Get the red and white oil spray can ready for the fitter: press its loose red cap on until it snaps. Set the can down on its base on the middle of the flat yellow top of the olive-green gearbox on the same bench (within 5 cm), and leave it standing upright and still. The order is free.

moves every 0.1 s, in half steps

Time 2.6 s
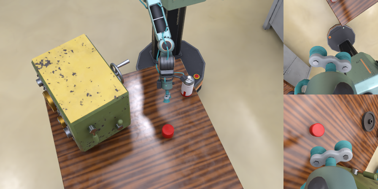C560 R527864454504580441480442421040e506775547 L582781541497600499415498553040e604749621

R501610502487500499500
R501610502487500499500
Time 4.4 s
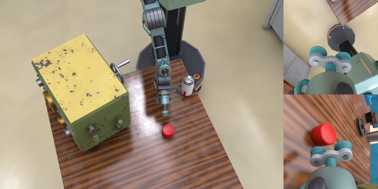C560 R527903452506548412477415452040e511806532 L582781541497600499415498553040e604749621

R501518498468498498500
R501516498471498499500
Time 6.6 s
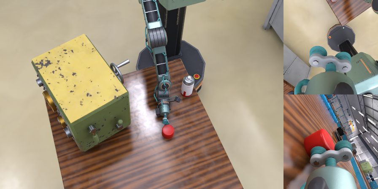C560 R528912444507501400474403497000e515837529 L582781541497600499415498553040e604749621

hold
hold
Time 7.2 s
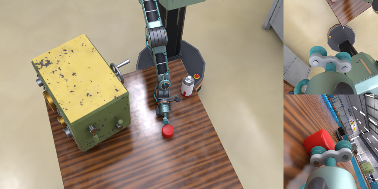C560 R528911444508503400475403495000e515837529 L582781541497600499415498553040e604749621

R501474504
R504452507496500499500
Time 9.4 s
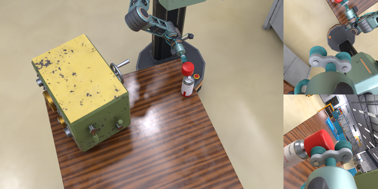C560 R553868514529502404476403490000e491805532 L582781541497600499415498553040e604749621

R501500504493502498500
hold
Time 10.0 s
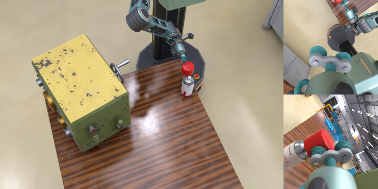C560 R553868514529501404476403492000e492806531 L582781541497600499415498553040e604749621

R505500488
R508502477
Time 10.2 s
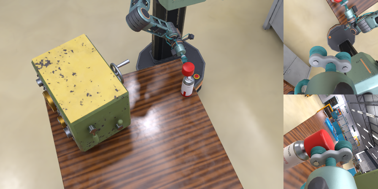C560 R554868513528501404476403492000e492806531 L582781541497600499415498553040e604749621

R512508466
R513518463
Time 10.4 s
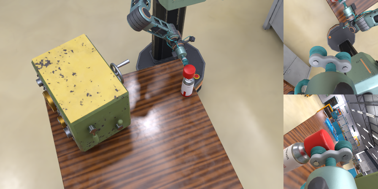C560 R555870509529500404475403492000e494805531 L582781541497600499415498553040e604749621

R510528475
R503534489
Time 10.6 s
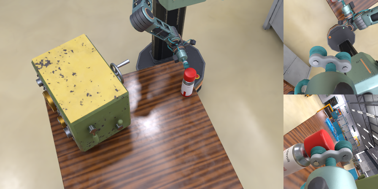C560 R556873507529501404476403492000e497806531 L582781541497600499415498553040e604749621

R499532498
R500528500 L500500500
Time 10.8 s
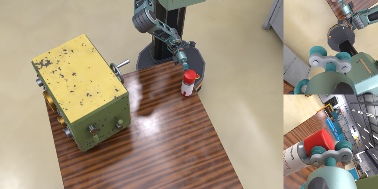C560 R556876507529501404476403492000e500807531 L582781541497600499415498553040e604749621

R500522500
R500516500
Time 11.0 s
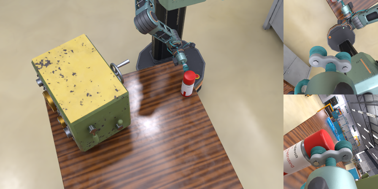C560 R556879507529501404476403492000e502809530 L582781541497600499415498553040e604749621

R500510500497502497500
R500508500499502498500
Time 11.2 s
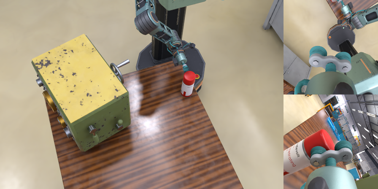C560 R556879507528501404475403492000e502810530 L582781541497600499415498553040e604749621

R500508500502500499500
R502510499504500501500
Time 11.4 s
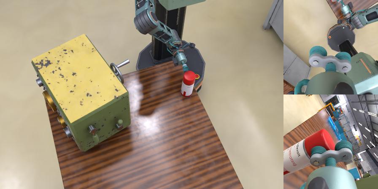C560 R556880507529503404476404490000e502810530 L582780541497600499415498553040e604749621

R501510498506502500500
R501512496506502500500
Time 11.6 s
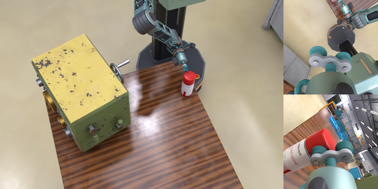C560 R556880507528506404476404487000e500810530 L582780541497600499415498553040e604749621

R501512496506500500500
R501514496507500502500
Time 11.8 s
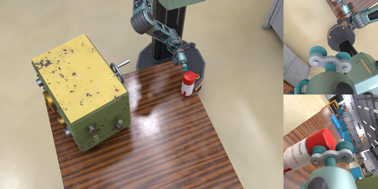C560 R556880507529509405477404484000e498810530 L582780542497600498415498553040e604749621

R501516496507500502500
R500516494505502503500
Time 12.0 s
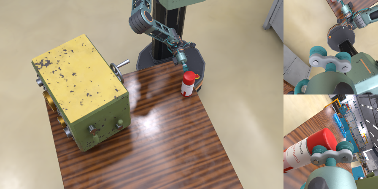C560 R556880507529512405478404482000e495810530 L582780542497600498415498553040e604749621

R500516494502502501500
hold
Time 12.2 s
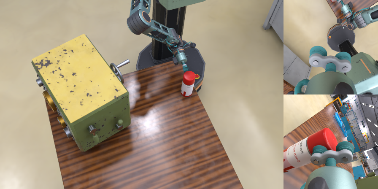C560 R556880507528514405478405480000e493811530 L582780542497600498415498553040e604749621

hold
R500510494
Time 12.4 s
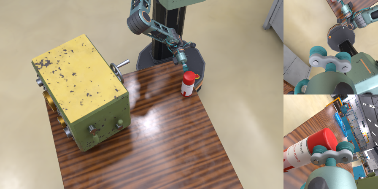C560 R556880507528514405478405480000e493811530 L582780542497600498415498553040e604749621

R500506494
R500498494
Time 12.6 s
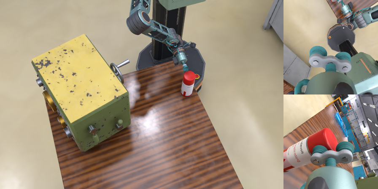C560 R556880507528514405478405479000e493811530 L582780541497600499415498553040e604750621

R501490496496502499500
R501484496
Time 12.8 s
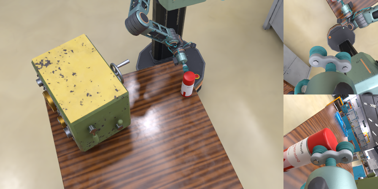C560 R556880506528515405479405479000e491811530 L582781541497600499415498553040e604750621

R502482499
R501484504
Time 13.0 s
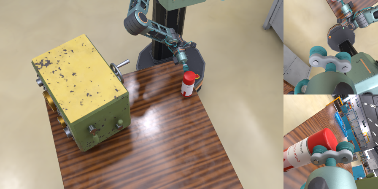C560 R556878506528515405479405479000e490811530 L582781541497600499415498553040e604750620

R501490504
R500494500
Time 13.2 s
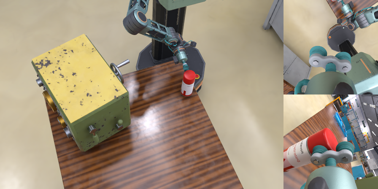C560 R556877506528514405479405479000e489811531 L582780541497600499415498553040e604750621

hold
hold
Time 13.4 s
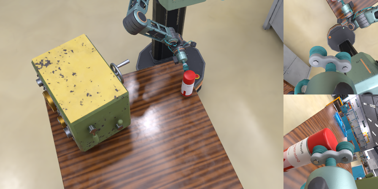C560 R556877506528515405479405479000e489810531 L582781541497600499415498553040e604749621

hold
hold
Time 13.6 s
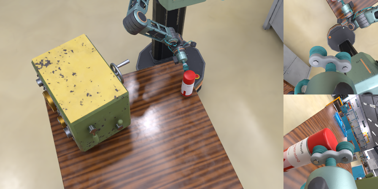C560 R556877506528514405479405479000e489810531 L582781541497600499415498553040e604749621

hold
R502498501
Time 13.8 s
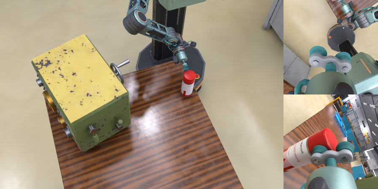C560 R556877506528514405479405479000e489810531 L582781541497600499415498553040e604749621

R502496501
hold
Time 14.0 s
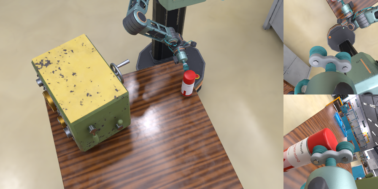C560 R556877506528515405479405479000e488810531 L582781541497600499415498553040e604749621

hold
hold
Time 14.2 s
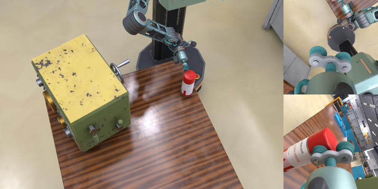C560 R556877506528515405479405479000e488810531 L582781541497600499415498553040e604749621

R504486491
R507472478
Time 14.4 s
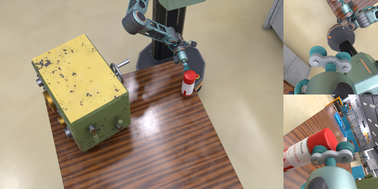C560 R556875505528515405479405479000e488810531 L582781541497600499415498553040e604750621

R506450459
R505434447
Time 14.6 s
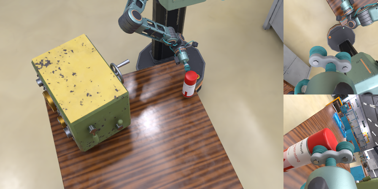C560 R557870500528515405479405479000e483809532 L582781541497600499415498553040e604750621

R503420439
R503412439
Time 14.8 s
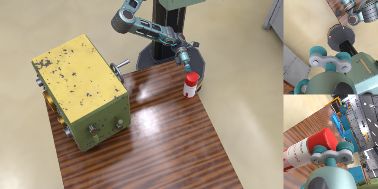C560 R556861493527514405479404479000e474811534 L582781541497600499415498553040e604749621

R500406438493502498500e423582514
R496404439e457568509 Le500498500
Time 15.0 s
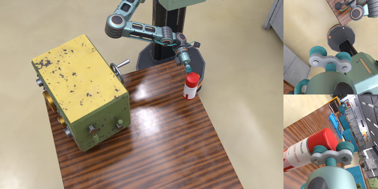C560 R555853486526514405479404480000e464823536 L582781541497600499415498553040e604750621

R493400442e488510503
R494390446493502498500e506466498 Le500494500
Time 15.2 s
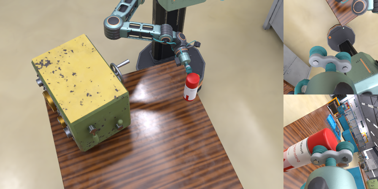C560 R554843480527514405478404480000e462825536 L582781540497600499415498553040e604751620

R484396446e498470501
R476400446495506497500e495462505 Le504486501
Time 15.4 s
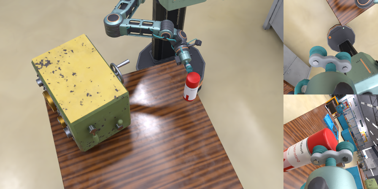C560 R552832474526514404479404480000e462822536 L583781541496600499415498553040e604750620

R464406449e489466507
R460404449493504498500e486464510
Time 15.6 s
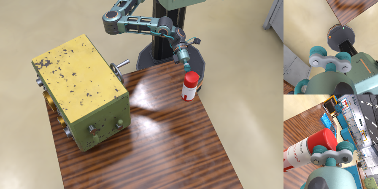C560 R548823468524514404478405480000e461818537 L582781541497600499415498553040e604749621

R455408454493506498500e488470509
R452406459e486472510
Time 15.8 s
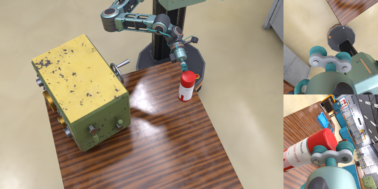C560 R543813463523514404477404481000e460814539 L582781541497600499415498553040e604750621

R443412463494506500500e481472515
R434414468494506500500e479476516
